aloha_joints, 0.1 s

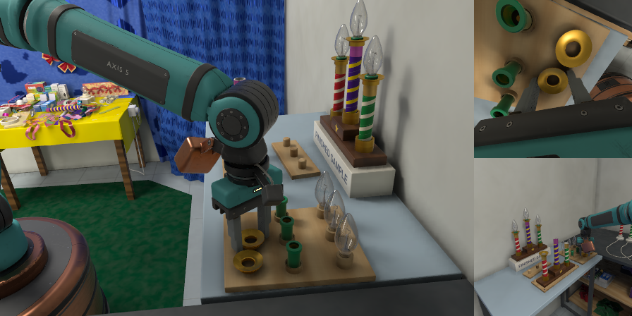R joints 28 24 85 0 70 -149, 782 -400 27, -1 0 -100, -86 -52 0, 48. Camera 739 -896 430, 5 89 -45, 99 -9 -6
[0.496, 0.427, 1.492, -0.007, 1.220, -2.609, 0.44]

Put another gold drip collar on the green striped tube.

[0.496, 0.420, 1.476, -0.007, 1.243, -2.609, 0.41]
